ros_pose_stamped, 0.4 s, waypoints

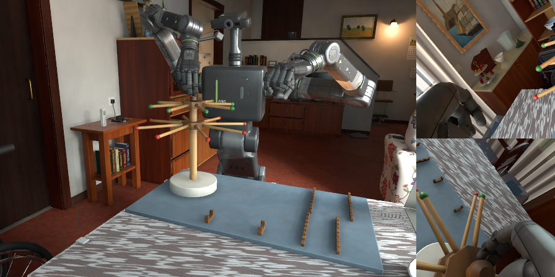R 423 -64 385, -25 -6 -97, 94 23 -26, 31, tips 14 24 124, 24 70 126, 6 70 125, -10 42 56, -22 41 51. L 522 221 382, 30 -30 -91, -64 64 -42, 7, tips 17 -31 106, 18 -63 108, 6 -43 74, -10 -40 66, -21 -39 60. Base. Camera 1423 279 476, -93 -27 -24, -28 96 1
right_pose: {position: {x: 0.4234, y: -0.0636, z: 0.3845}, orientation: {x: -0.611, y: -0.780, z: 0.103, w: 0.081}}
right_gripper: {position: 0.0312}
right_thumb: {thumb_x: 0.0144, thumb_y: 0.0236, thumb_z: 0.1243}
right_index: {index_x: 0.0238, index_y: 0.0696, index_z: 0.1257}
right_middle: {middle_x: 0.0064, middle_y: 0.0699, middle_z: 0.1250}
right_ring: {ring_x: -0.0103, ring_y: 0.0423, ring_z: 0.0558}
right_little: {little_x: -0.0218, little_y: 0.0413, little_z: 0.0510}
left_pose: {position: {x: 0.5222, y: 0.2212, z: 0.3825}, orientation: {x: -0.376, y: 0.901, z: -0.200, w: 0.083}}
left_gripper: {position: 0.0069}
left_thumb: {thumb_x: 0.0175, thumb_y: -0.0314, thumb_z: 0.1059}
left_index: {index_x: 0.0178, index_y: -0.0632, index_z: 0.1077}
left_middle: {middle_x: 0.0065, middle_y: -0.0433, middle_z: 0.0740}
left_ring: {ring_x: -0.0098, ring_y: -0.0401, ring_z: 0.0662}
left_little: {little_x: -0.0214, little_y: -0.0389, little_z: 0.0595}
base: {forward: 0.0000, left: 0.0000, turn_left: 0.000}

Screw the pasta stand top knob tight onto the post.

right_pose: {position: {x: 0.4222, y: -0.0636, z: 0.3834}, orientation: {x: -0.902, y: -0.411, z: 0.057, w: 0.120}}
right_gripper: {position: 0.0174}
right_thumb: {thumb_x: 0.0164, thumb_y: 0.0358, thumb_z: 0.1224}
right_index: {index_x: 0.0227, index_y: 0.0633, index_z: 0.1244}
right_middle: {middle_x: 0.0063, middle_y: 0.0650, middle_z: 0.1236}
right_ring: {ring_x: -0.0096, ring_y: 0.0418, ring_z: 0.0560}
right_little: {little_x: -0.0214, little_y: 0.0413, little_z: 0.0509}
left_pose: {position: {x: 0.5227, y: 0.2202, z: 0.3836}, orientation: {x: -0.376, y: 0.901, z: -0.200, w: 0.083}}
left_gripper: {position: 0.0066}
left_thumb: {thumb_x: 0.0176, thumb_y: -0.0314, thumb_z: 0.1071}
left_index: {index_x: 0.0180, index_y: -0.0623, index_z: 0.1077}
left_middle: {middle_x: 0.0062, middle_y: -0.0435, middle_z: 0.0736}
left_little: {little_x: -0.0212, little_y: -0.0389, little_z: 0.0589}
base: {forward: -0.0001, left: 0.0000, turn_left: 0.000}
